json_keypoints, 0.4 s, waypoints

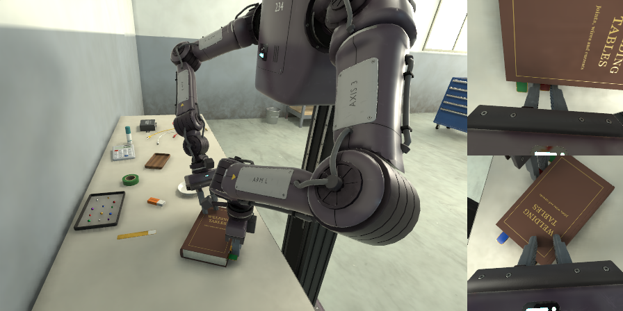R 270 -21 50, -14 47 -87, 95 30 0, 28. L 221 128 18, 0 0 -100, -46 -89 0, 17. Base. Camera 389 594 541, -26 -86 -43, -96 27 5
{"right": {"points": [286.9, -77.2, 154.6, 246.7, -27.9, 50.1, 292.4, -13.6, 50.2]}, "left": {"points": [221.4, 127.3, 137.6, 212.5, 111.4, 17.6, 229.6, 144.0, 17.6]}, "base": [0.0, 0.0, 0.000]}

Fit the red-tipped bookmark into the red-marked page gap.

{"right": {"points": [286.8, -79.1, 142.3, 247.8, -32.8, 36.0, 293.4, -18.8, 36.0]}, "left": {"points": [225.7, 126.6, 137.1, 213.6, 103.1, 17.2, 237.8, 148.9, 17.0]}, "base": [0.2, 0.0, 0.000]}
